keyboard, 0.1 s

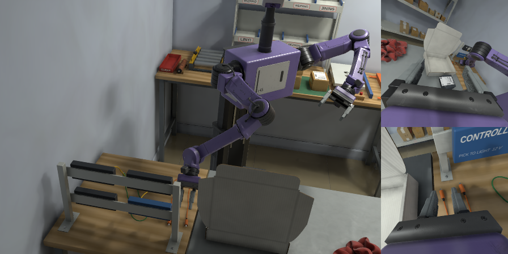R 28 1148 1220, -14 67 -73, -98 0 19, 35. L 635 825 1483, -63 25 -73, -77 -32 55, 94. Base. Camera 1222, 2 53 85, 100 -4 0

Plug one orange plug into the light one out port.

R> d1 f1 s1
